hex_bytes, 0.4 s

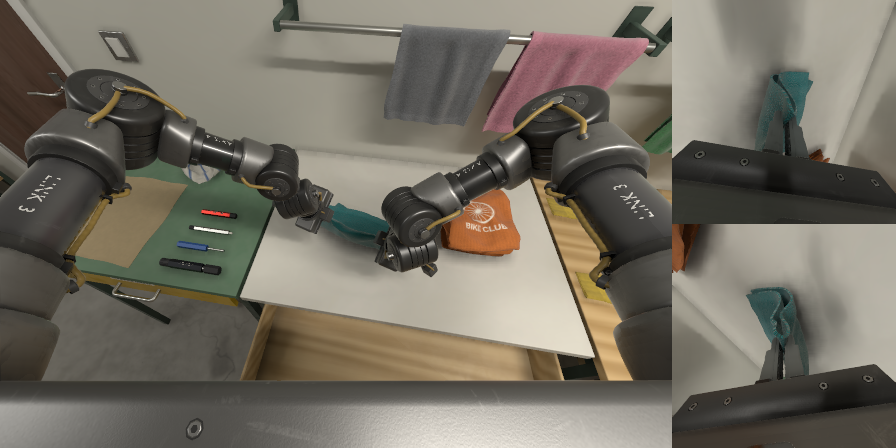R 129 593 366, -5 81 58, -40 51 -76, 5. L -29 593 452, 26 86 45, 40 -51 76, 5. Base. Head 0 54. Camera 1556, 0 81 58, 100 0 0

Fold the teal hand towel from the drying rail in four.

838A9388C8418037DCFFF8035708A37C07ED7FBFFF800800800800800
